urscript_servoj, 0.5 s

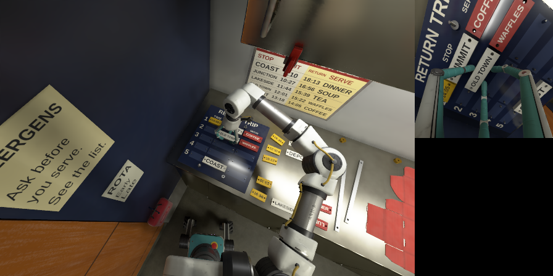R joints 114 28 -92 79 -80 95 71, 627 -59 24, 1 1 -100, -94 35 0, 43, tips 0 -32 199, 22 14 199, -22 14 199. Torso joints 201. Base. Camera 216 1 820, 45 5 -89, 10 -99 0
servoj([1.9825, 0.4932, -1.6140, 1.3839, -1.4036, 1.6504, 1.2470])
rq_move(193)
set_thumb([0.000, -0.032, 0.199])
set_index([0.022, 0.014, 0.199])
set_middle([-0.022, 0.014, 0.199])
set_torso([0.201])
set_base([0.000, 0.000, 0.0000])

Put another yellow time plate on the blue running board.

servoj([2.0449, 0.6144, -1.5819, 1.4306, -1.3723, 1.7346, 1.1851])
rq_move(172)
set_thumb([0.000, -0.036, 0.199])
set_index([0.030, 0.017, 0.199])
set_middle([-0.030, 0.017, 0.199])
set_base([0.000, 0.000, 0.0001])
